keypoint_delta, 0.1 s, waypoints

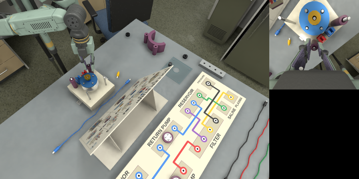R -201 667 485, 1 99 -16, -100 0 -8, 22. Base. Camera 783, 2 88 47, 100 -3 0

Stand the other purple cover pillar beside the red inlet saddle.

R500502500479500499520500502 B500500500
